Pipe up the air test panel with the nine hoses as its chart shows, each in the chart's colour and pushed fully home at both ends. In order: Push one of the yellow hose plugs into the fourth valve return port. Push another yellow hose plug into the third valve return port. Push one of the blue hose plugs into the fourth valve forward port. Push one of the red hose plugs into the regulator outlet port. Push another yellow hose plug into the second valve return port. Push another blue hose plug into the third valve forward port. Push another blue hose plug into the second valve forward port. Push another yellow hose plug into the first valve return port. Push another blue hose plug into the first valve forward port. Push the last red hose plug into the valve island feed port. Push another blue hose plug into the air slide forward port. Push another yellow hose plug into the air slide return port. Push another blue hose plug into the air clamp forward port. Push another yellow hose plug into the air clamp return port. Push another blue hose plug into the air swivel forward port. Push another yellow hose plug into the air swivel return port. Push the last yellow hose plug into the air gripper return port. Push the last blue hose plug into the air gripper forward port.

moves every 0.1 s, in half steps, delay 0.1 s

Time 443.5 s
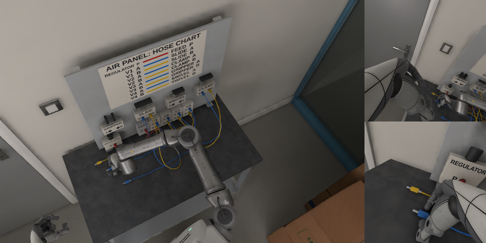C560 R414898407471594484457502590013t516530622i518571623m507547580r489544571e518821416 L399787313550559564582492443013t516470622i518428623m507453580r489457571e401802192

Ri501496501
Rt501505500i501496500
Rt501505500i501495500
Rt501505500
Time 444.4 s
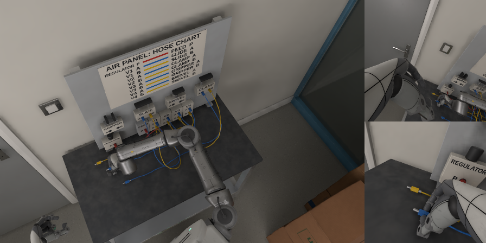C560 R413899407471594484457502590001t518539621i519564622m507547579r489544571e518821416 L399787313550559564582492443013t516470622i518428623m507453580r489457571e401802192

Rt503528487i506475485m500500497r500500497
Rt502524489i505478487m500500497r500500497
Rt502520491i504481490m500500497r500500497
Rt502521490i504480489m500500497r500501497
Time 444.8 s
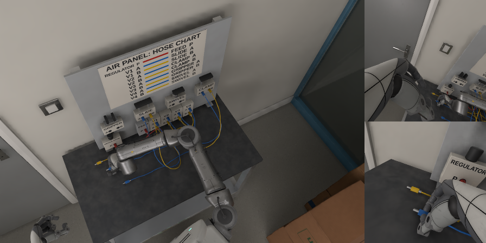C560 R413898407471594484457502590000t518541621i519563622m507547575r489544566e518821416 L399787313550559564582492443013t516470622i518428623m507453580r489457571e401802192

Rt502522490m500500497
Rt502523489i504479488m500500497r500501498
Rt502523489m500501498r500501498
Rt502524489i504478487
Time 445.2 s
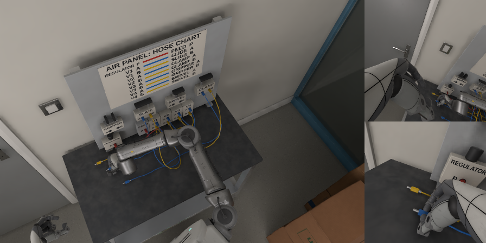C560 R413898407471594484457502590000t518541621i520563622m507548570r489545563e518821416 L399787313550559564582492443013t516470622i518428623m507453580r489457571e401802192

Rt502525488i504477486m500500499r500501499
R503500500t502524489i504478487m500500499
R504496499t501521491i503481490r500501499
R509484498t501519492i503482491m500501499e504486499
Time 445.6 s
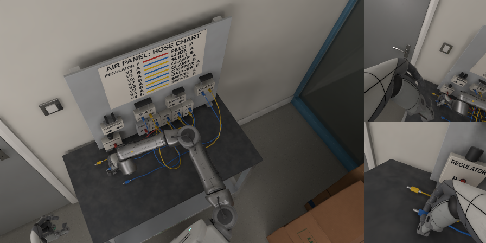C560 R413898407471594484457502590000t518541621i519563622m507548569r489546561e518820416 L399787313550559564582492443013t516470622i518428623m507453580r489457571e401802192

R515472496t501517493i503484492
R528458490t500511495i500489495m500500498r500500499
R544448485t500506497i496495498m500500498r500501498
R564446477t501507496i494495497m500500499r500500499
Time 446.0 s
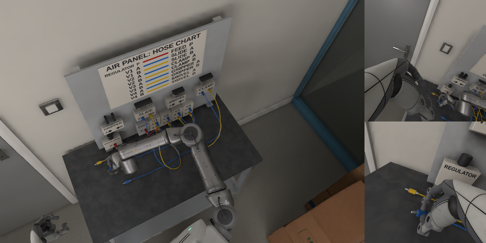C560 R418892405471594484457502590000t518541622i523562623m507549567r489547560e521816416 L399787313550559564582492443013t516470622i518428623m507453580r489457571e401802192

R578448469t501509496i500493496
R588456463t501511496i501491496m500500501
R594464461t501512495i501490495
R597470461t501514494i501488494
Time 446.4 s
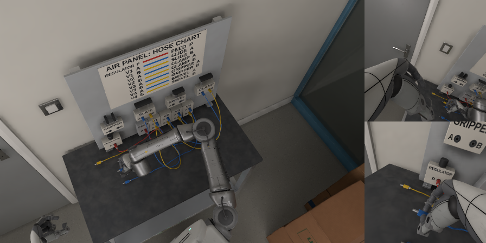C560 R435881398470594484457501590000t518540622i520562623m507549567r489547559e534807418 L399787313550559564582492443013t516470622i518428623m507453580r489457571e401802192

R600474461499500498500t501515493i502487493e570470501
R599476464497502500500t502515493e573472498
R602478467494506499500t502517493i503485493e577478497
R603480472490510500500t502517493e582486494
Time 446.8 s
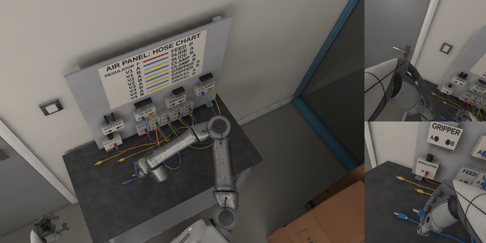C560 R456876390469594484458502591000t518540622i519562622m507549568r489547559e550801418 L399787313550559564582492443013t516470622i518428623m507453580r489457571e401802192

R604482476487516503500t502517493e591490492
R594482496484522502500t502516493
R579482519481524502500t502516492i502485492
R573482537480526503500t502516492
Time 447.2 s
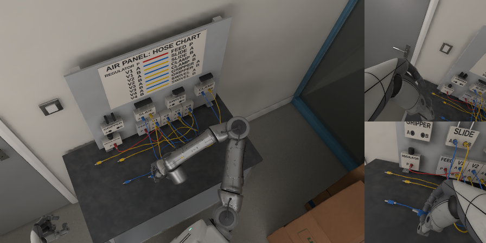C560 R476872388464591480471510595000t518541622i520562623m507549568r489547559e570798416 L399787313550559564582492443013t516470622i518428623m507453580r489457571e401802192

R577480549480526503500t502516492
R591480553481526505500t502515493i501486493
R605478552481526505500t501514494i500488494
R620478545481526505500t501508497i500493497
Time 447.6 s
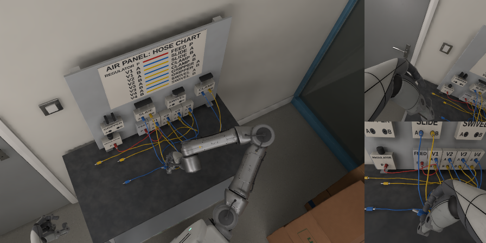C560 R494868398456586475489523597000t518541622i520562623m507549568r489547559e597802409 L399787313550559564582492443013t516470622i518428623m507453580r489457571e401802192

R628474536481526505500
R630472519481526505500t501511496i502491496
R628468503481526505500t502513495i502489495e611536370
R610460484481526505500t502514494i502487494
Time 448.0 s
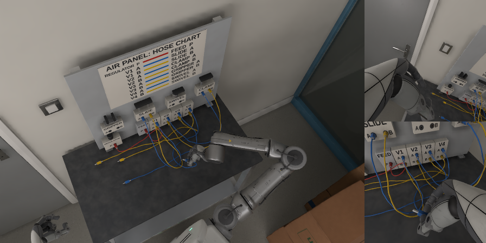C560 R521862404447580473507537593000t518541622i519562623m507549568r489547559e629807384 L399787313550559564582492443013t516470622i518428623m507453580r489457571e401802192

R587454474478526505500t502516492i502486492
R562448497480526503500t502516492i502485492r500500501
R539440530480524503500t502517492
R515438557480524503500t502517492
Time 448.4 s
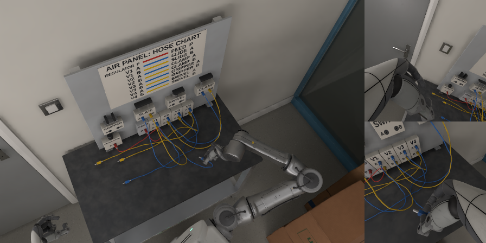C560 R538851403437573473523550583000t518541622i519562623m507549568r489547560e643814363 L399787313550559564582492443013t516470622i518428623m507453580r489457571e401802192

R493438572481526505500t502516492
R471444576481526505500t502516492
R457452575481526505500t502517492
R447464575481526505500t502517492
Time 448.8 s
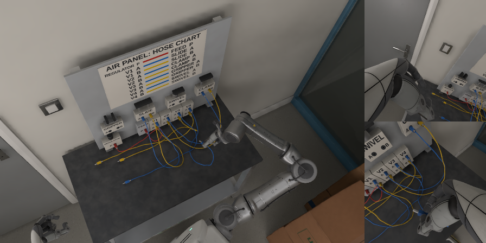C560 R535838419430567475536563569000t518541622i519562623m507549568r489547560e638809372 L399787313550559564582492443013t516470622i518428623m507453580r489457571e401802193

R441476577484526505500t502516492
R437490578484526505500t501516492
R436502577482528507500t501516492
R439516577484528505500t501517493
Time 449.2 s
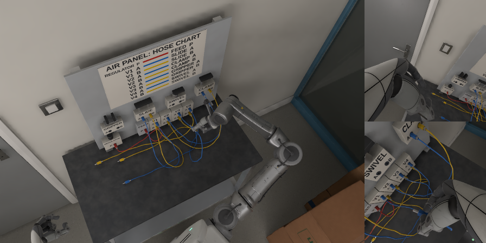C560 R522834436423561480545574551000t518541622i519562623m507549568r489547560e624805389 L399787313550559564582492444013t516470622i518428623m507453580r489457571e401802192

R443526576484528505500t501517493
R449534577485526507500t501517492e439500549
R456540576487522506500t501517492e441500542
R465534569492518503500t501517492
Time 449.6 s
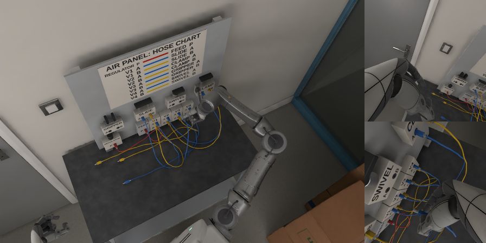C560 R510840454418555488550581531000t518541622i519562623m507549568r489547560e610805402 L399787313550559564582492444013t516470622i518428623m507453580r489457571e401802192

R472528558494512502500t501516492
R481518543497508502500t501516492
R485508530t501517492
R491500517t501515493i503486493
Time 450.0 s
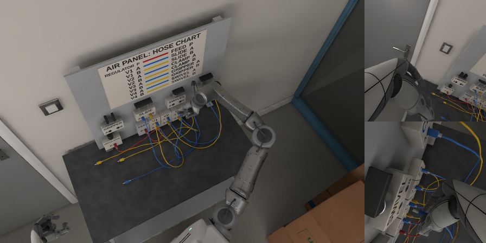C560 R504845466416553491550583523000t518541622i519562623m507549568r489547560e600806409 L399787313550559564582492443013t516470622i518428623m507453580r489457571e401802192

R495500509t500510496i502491496r500500499
Rt500507497i501494497
R499498498t500507497
Rt500507497
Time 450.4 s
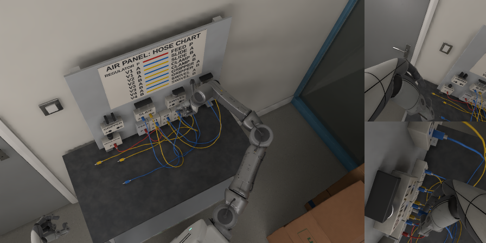C560 R503845468416553492550583523000t518540622i519562623m507549568r489547560e598806410 L399787313550559564582492443013t516470622i518428623m507453580r489457571e401802192

Rt500507497
Rt500507497r500500501
Rt500507497
Rt500507497
R500498497t500507497
Rt500507497
R500498497t500507497
Rt500507497
